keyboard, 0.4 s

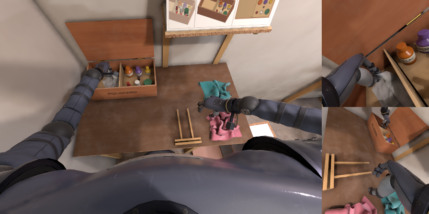R 236 648 259, -1 100 1, -82 -1 57, 40, tips 15 19 124, 23 74 125, 7 74 125, -10 40 66, -21 39 59. L -324 687 546, -2 97 24, 8 24 -97, 0, tips 14 -34 125, 24 -48 125, 6 -50 125, -10 -43 56, -22 -42 51. Base. Head -6 66. Camera 781, 0 91 41, 100 0 0

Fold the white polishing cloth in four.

L> a11 r55 s18 k1 q3 x1
